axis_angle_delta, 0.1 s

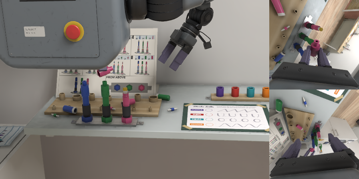R 466 -215 199, -29 54 -79, -88 -48 0, 94. L 400 15 188, -58 -26 -77, -68 -35 64, 26. Base. Camera -1018 -364 621, 93 17 -33, 17 -98 -4

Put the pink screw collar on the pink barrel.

right position: 0.0 0.0 0.0
left position: -0.5 -1.4 0.9; rotation: -0.77 0.01 -0.63 15.8; gripper: 1.9
base: 0.0 0.0 0.0
